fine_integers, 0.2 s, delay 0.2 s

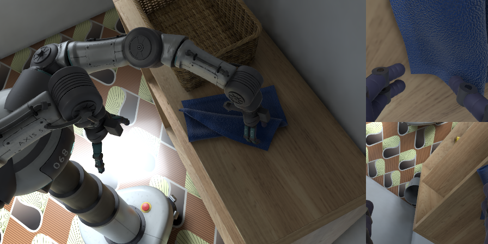R 276 15 1259, 0 0 -100, 0 100 0, 83, tips 0 -50 96, 8 49 97, -8 49 97. L 505 212 1047, 23 -6 -97, 21 98 -1, 34, tips 0 23 96, 8 -23 97, -8 -22 97. Camera 576 -184 1871, -27 40 -88, 93 33 -14
27560,1531,125917,-12,31413,3,8320,0,-4983,9610,760,4898,9687,-760,4898,9687,50455,21200,104706,3091,28876,-474,3440,0,2326,9595,760,-2262,9670,-760,-2225,9678

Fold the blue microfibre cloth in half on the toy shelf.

27549,1541,125919,-13,31409,2,8320,0,-4982,9610,760,4898,9687,-760,4898,9687,50337,20978,102906,1879,29095,-211,3440,0,2335,9592,760,-2343,9648,-760,-2222,9659
